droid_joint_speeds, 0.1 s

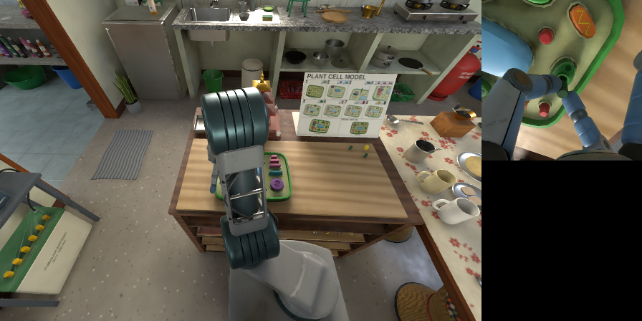R joints -61 46 18 117 0 44 -58, 473 231 88, 0 0 -100, 30 95 0, 8, tips 0 -14 158, 116 0 145, 0 14 158, -114 0 147. Torso joints 538. Base. Camera 14 163 742, 60 0 -80, 0 -100 0

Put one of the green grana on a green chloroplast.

[0.05, 0.18, -0.11, 0.26, -0.30, -0.29, -0.04, 1.00, 0.000, 0.000, 0.000, 0.000, 0.000, 0.000, 0.000, 0.000, 0.000, 0.000, 0.000, 0.000, 0.000, 0.000, 0.000, 0.00]
